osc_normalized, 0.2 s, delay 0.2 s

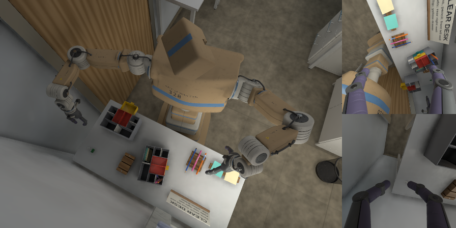R 354 -588 155, 24 1 -97, -4 100 0, 36, tips 0 -27 146, 0 26 147. L 371 211 384, -9 -27 -96, 90 -43 3, 126, tips 0 75 146, 0 -74 147. Base. Camera 505 27 1316, -29 -8 -95, -28 96 0

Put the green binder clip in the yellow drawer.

[0.002, 0.002, 0.001, 0.000, 0.000, 0.000, 0.43, 0.000, 0.000, 0.000, 0.000, 0.000, 0.000, 0.002, 0.003, -0.001, 0.000, 0.000, 0.000, -1.00, 0.000, 0.000, 0.000, 0.000, 0.000, 0.000, 0.025, -0.043, 0.006]
